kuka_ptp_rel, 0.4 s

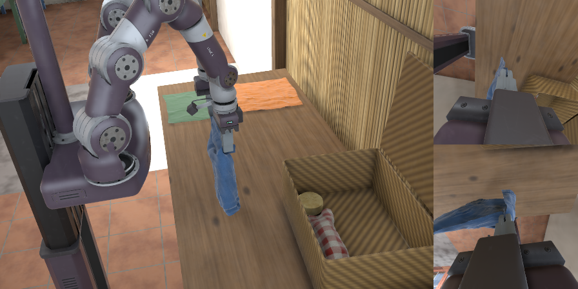R joints -27 25 13 116 1 26 21, 366 -32 307, 0 1 -100, 8 -100 -1, 3. L joints -1 22 9 129 -1 20 93, 358 187 306, -1 0 -100, 100 3 -1, 2. Torso joints 885. Base. Camera 204 -1091 1011, 10 83 -54, 98 -17 -8

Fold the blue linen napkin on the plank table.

R: GRIP(5.4)
L: GRIP(0.0)
